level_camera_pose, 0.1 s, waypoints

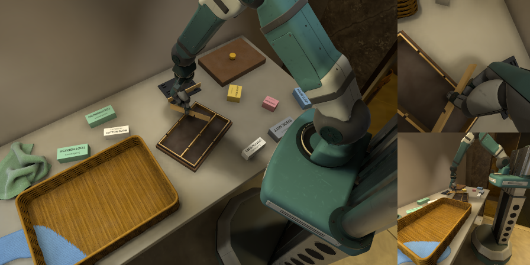R -30 817 637, 49 82 -31, -69 58 44, 0, tips 36 50 119, 20 46 120, 5 40 64. Base. Camera 1704, 0 84 55, 100 0 0
R492704409549582469431558544000t500500500i500500500m500500500 B500500500

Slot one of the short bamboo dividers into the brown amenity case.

R498705396541581458443559557000t496501500i500499500 B501500499
